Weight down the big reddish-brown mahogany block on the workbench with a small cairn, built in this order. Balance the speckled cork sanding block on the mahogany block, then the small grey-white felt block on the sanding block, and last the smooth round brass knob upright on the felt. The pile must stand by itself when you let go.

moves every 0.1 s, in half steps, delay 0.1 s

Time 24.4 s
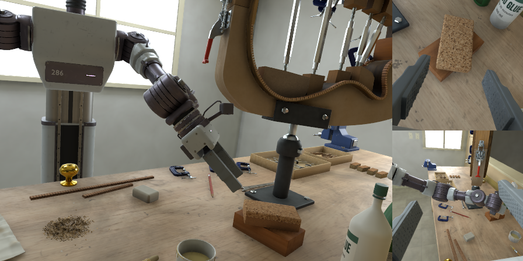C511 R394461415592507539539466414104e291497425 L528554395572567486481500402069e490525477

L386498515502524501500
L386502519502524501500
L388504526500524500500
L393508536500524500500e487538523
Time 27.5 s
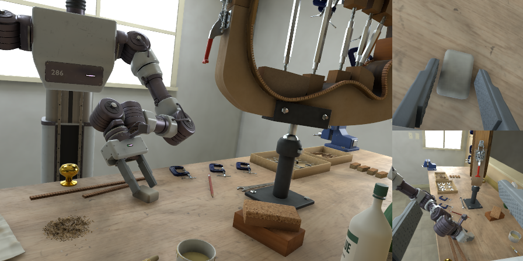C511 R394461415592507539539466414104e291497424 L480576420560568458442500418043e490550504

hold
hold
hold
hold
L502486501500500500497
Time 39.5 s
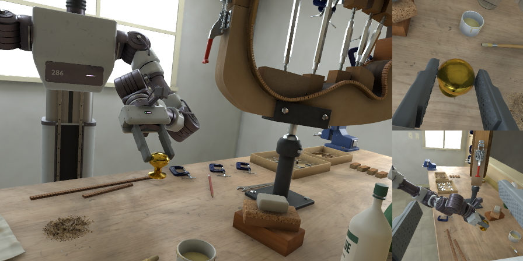C511 R394461415592507539539466414104e291497424 L491550402548560436420500440046e494545500

L609484475498458499500
L611480476498456499500
L607478481500458500500
L607472485500458500500
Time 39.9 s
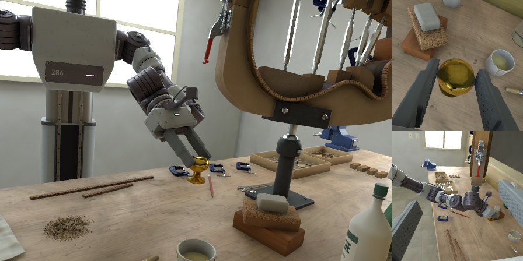C511 R394462415592507539539466414104e291497425 L514547396565560453441501419046e497535492

L606470490500458500500
L607468492498458499500
L604474493498460499500
L594490493498466499500e459446436
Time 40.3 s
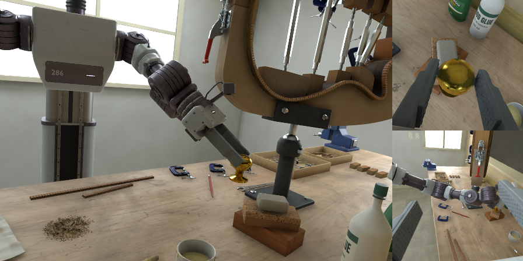C511 R394461415592507539539466414104e291497425 L535542393576560475468501405046e496524481

L575506496500474500500
L544518499500484500500
L518520502
L502516504
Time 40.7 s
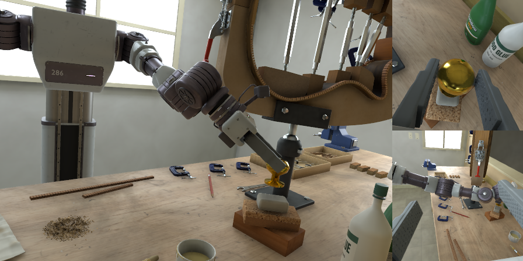C511 R394462415592507539539466414104e291497425 L552543392579560490487501401046e489515471

hold
hold
hold
hold
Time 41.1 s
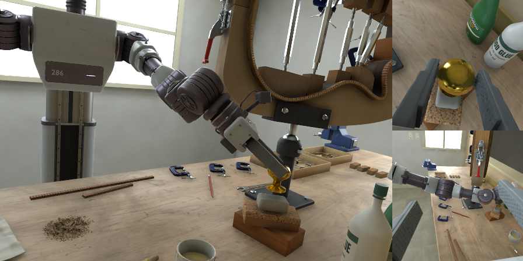C511 R394461415592507539539466414104e291497425 L552545392579560490488500401046e488516471

hold
hold
L498496506
hold
hold
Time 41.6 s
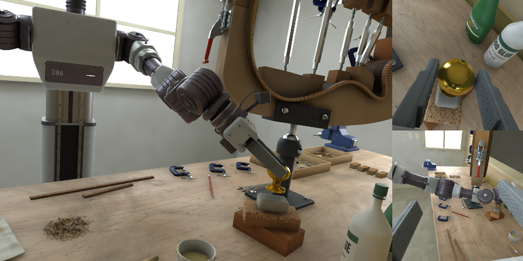C511 R394462415592507539539466414104e291497425 L552545392579560490487500401046e488516471

hold
L499508504498498499500
L499518504
L499522504
L499516504
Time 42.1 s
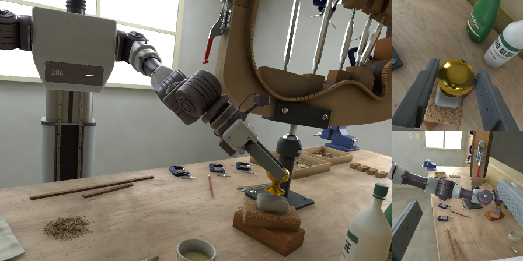C511 R394461415592507539539466414104e291497425 L552547392580560491488500401046e487516471

L499508504
L499504504
hold
hold
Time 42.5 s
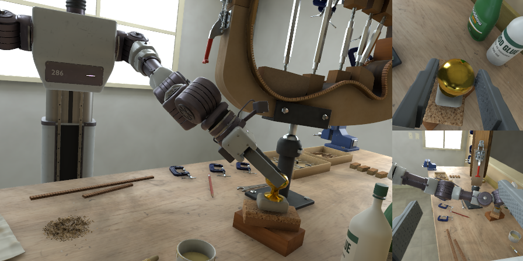C511 R394461415592507539539466414104e291497425 L552550392580560491488500401046e487517471

hold
L499500504500500500527
hold
hold
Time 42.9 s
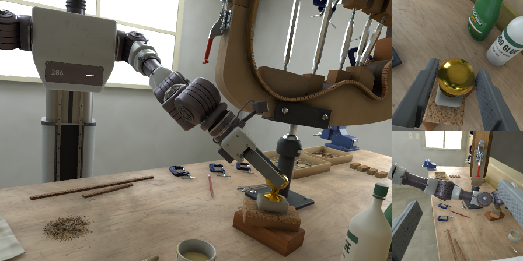C511 R394462415592507539539466414104e291497425 L552550392580560491488500401050e487517470

hold
hold
hold
L501496506500500500530
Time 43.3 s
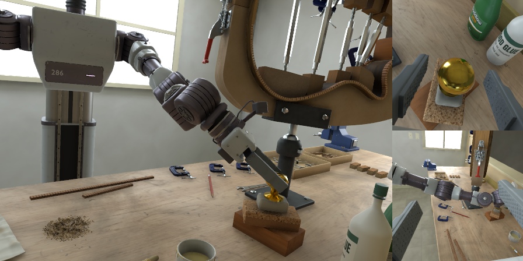C511 R394461415592507539539466414104e291497425 L552550392580560491488500401074e487517470

L499488504
L495474504
L478456500
L456444497
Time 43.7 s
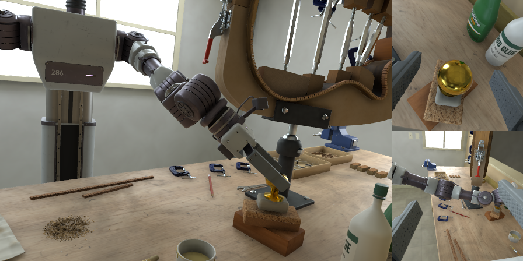C511 R394462415592507539539466414104e291497425 L551547392580560491488500401097e487517471

L429452491
L408468486
L404480485
L411482488
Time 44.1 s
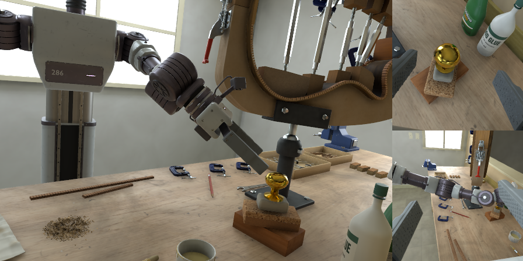C511 R394461415592507539539466414104e291497425 L536539389580559490488500401104e486514469

L432480497
L453476502
L474480506
L487486505
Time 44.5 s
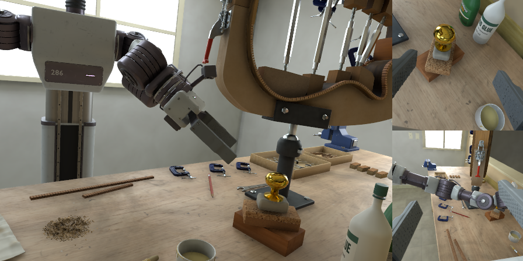C511 R394462415592507539539466414104e291497425 L523535387580559490488500401104e483513466

hold
hold
hold
hold
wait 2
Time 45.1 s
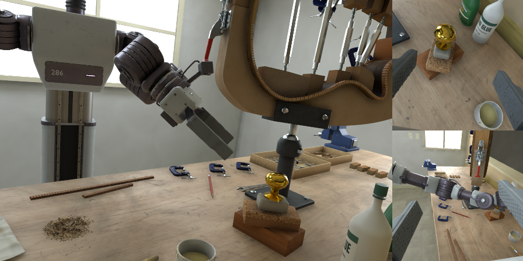C511 R394461415592507539539466414104e291497425 L522534387580560491488500401104e483512466

hold
hold
hold
L501498506
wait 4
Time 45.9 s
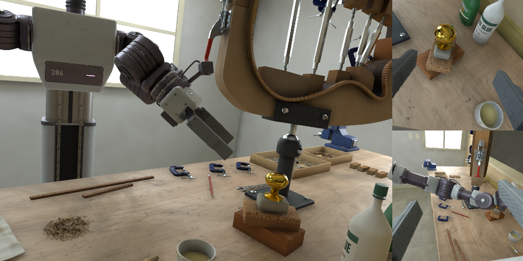C511 R394462415592507539539466414104e291497425 L522534388580560491488500401104e483512466

hold
hold
hold
hold
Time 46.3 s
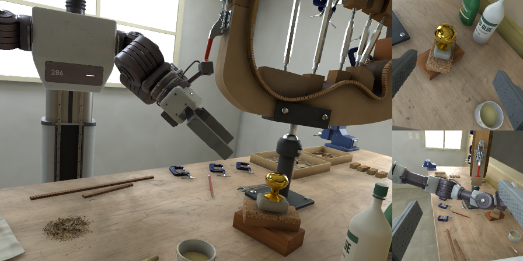C511 R394462415592507539539466414104e291497425 L522534388580560491488500401104e483512466

hold
hold
hold
hold
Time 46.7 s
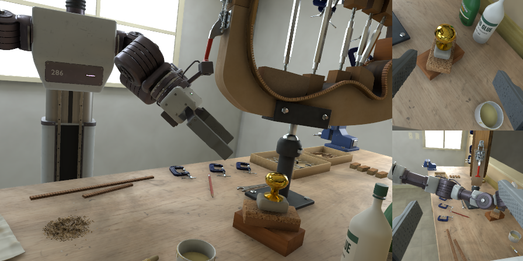C511 R394462415592507539539466414104e291497425 L522534388580560491488500401104e483512466

done
